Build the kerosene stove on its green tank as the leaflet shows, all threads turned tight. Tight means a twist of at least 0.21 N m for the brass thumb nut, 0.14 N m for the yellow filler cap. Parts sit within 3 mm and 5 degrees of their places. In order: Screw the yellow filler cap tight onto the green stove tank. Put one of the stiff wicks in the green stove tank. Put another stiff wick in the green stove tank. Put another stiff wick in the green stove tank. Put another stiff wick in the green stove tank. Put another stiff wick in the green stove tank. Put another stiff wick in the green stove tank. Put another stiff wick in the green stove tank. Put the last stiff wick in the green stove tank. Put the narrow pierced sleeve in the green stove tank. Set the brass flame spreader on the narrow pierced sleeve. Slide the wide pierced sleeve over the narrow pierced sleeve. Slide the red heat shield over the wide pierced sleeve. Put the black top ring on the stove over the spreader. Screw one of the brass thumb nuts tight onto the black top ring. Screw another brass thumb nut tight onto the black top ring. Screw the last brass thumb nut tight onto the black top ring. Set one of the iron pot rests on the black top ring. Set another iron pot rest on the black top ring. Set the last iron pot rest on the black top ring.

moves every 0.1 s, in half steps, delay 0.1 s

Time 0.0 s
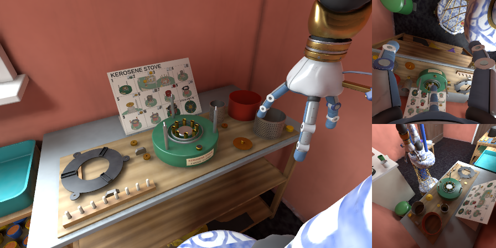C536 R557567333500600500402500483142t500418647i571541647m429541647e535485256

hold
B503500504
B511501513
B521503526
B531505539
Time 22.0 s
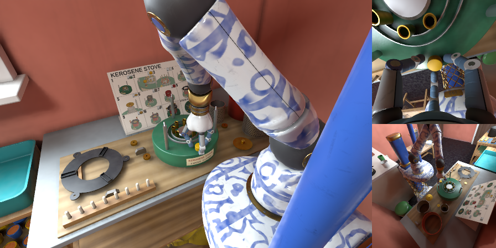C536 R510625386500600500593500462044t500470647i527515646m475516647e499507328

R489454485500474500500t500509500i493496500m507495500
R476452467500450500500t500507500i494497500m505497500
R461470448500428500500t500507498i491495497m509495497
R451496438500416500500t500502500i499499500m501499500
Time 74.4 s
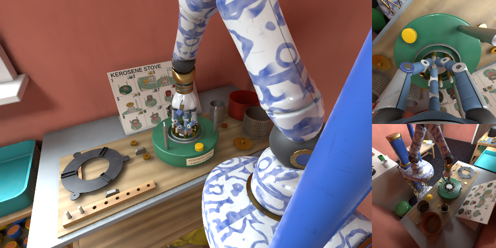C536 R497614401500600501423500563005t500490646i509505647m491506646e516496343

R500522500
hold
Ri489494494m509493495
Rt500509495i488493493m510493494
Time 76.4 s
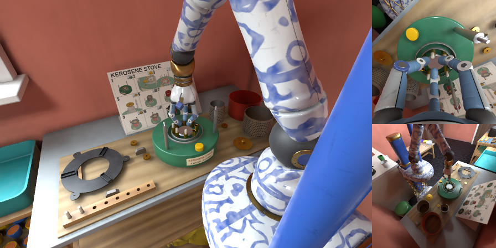C536 R496604400500600501420499559021t500482646i516509647m484509646e521493340

R443434450499482499500
R427462438500480497500
R419492431500478500500
R418514430500478500500
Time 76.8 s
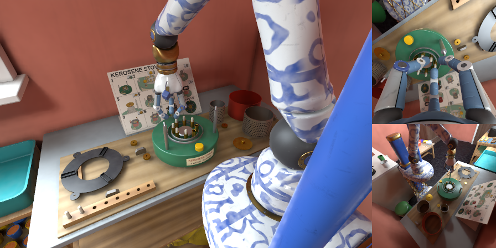C536 R483592389500600501412500548021t500482646i516509647m484509646e528490333

R419528431500476500500
R419536431499476501500
R421538433499474501500e449522478
R421538433499474501500e447526475
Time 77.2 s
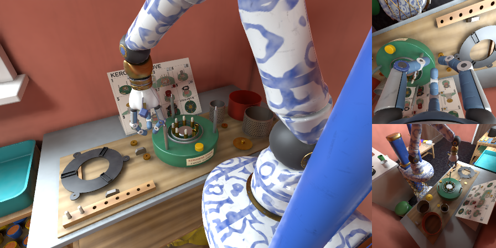C536 R467598375500600501405500533021t500482646i516509647m484509646e521492329

R419538431499474501500
R421540433499476501500
R422540434499476501500
R421538433499476501500
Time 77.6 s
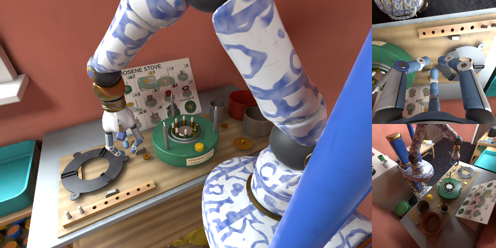C536 R450607360501600501401500515021t500482646i516509647m484509646e510498324

R422538434500476503500
R422538434500478503500
R423538433500480500500e451550474
R422538434500480500500e449556473
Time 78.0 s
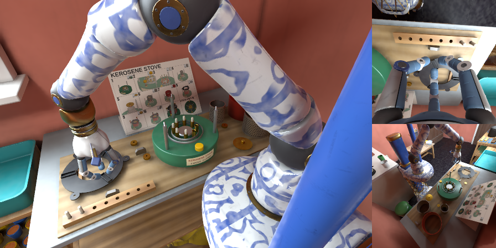C536 R434615346500600501400500498021t500482646i516509647m484509646e499507320

R427544438500482503500e451558477
R434552445500484503500
R455554464500490503500
R478550483499494501500
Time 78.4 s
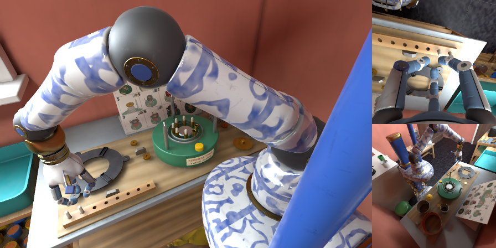C536 R419625333501600501401501486021t500482646i516509647m484509646e489519315

R493530496
hold
hold
hold
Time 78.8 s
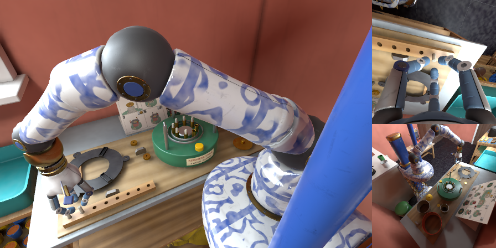C536 R418630332500600500401500484021t500482646i516509647m484509646e485524315

R501500501
R501502501
R500512500
R500522500t500502500i497499500m502498500
R500528500t500505500i495497500m504497500
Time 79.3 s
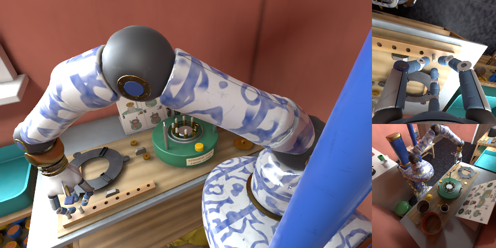C536 R418631332500600500401500484021t500482646i516509647m484509646e485525315

R501526501
R501516501t500505500i495497499m504498500
Rt500505500i495497499m504498500
R500500500t500505500i495497500m504498500
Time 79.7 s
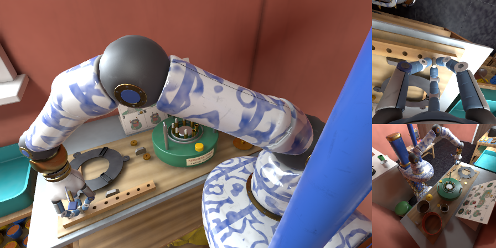C536 R418636332500600500401500484011t500486646i512506647m488507647e483527315

Rt500503500i498499500m502499500
Rt500503498i495497497m505497497
Rt500507495i490494493m510494493
Rt500510494i486492491m514492491
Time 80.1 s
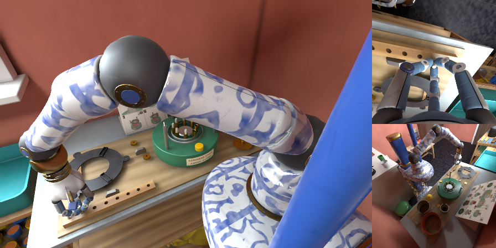C536 R418636332500600500401500484007t500489647i510505647m490506647e483527315

hold
R500488500i487494492
R500470500
R507450504500502500500
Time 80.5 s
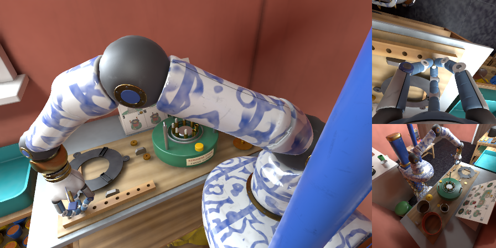C536 R418636332500600500401500484005t500490646i509504646m491505646e484527315

R523432510500508500500
R548434519500516500500e544440494
R575450531500522500500
R594466540500526500500
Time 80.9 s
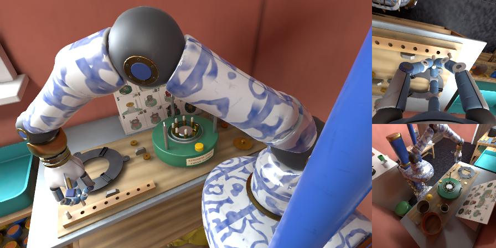C536 R422624335499600500400499490005t500490646i509504646m491505646e490517315

R600472545501530499500
R600474545500532497500
R600474548500534497500
R597474554500536497500e557458512
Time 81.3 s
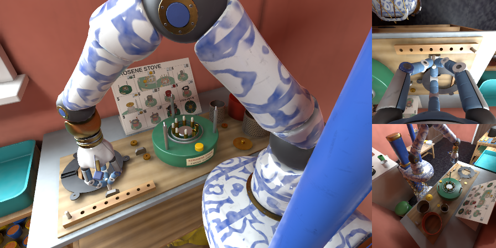C536 R442617343499600501401499511005t500490646i509504646m491505646e502504317

R596474555500538497500e556462510
R592474557500540497500e554466515
R592474562501540499500e553468519
R589474565501540499500e552472520
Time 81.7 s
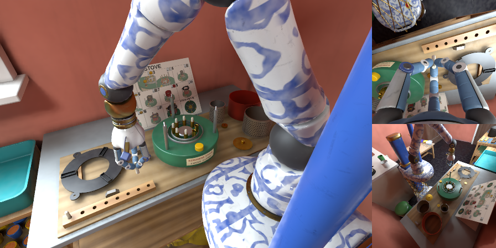C536 R462611355499600500407499537005t500490646i509504646m491505646e515496320

R585472570501540499500e548476522
R583472576500540497500e541482524
R577474579500540497500e532488524
R570474586501538499500e522492523
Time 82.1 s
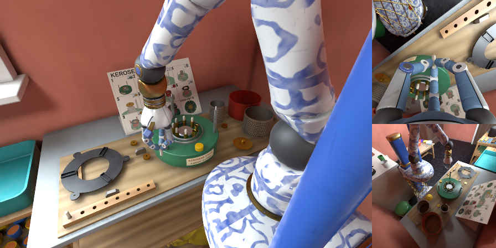C536 R479606369499600501421499561005t500490646i509504646m491505646e525490325

R565474589501536499500
R562474592501534499500
R562474592501532499500
R559490589501530499500
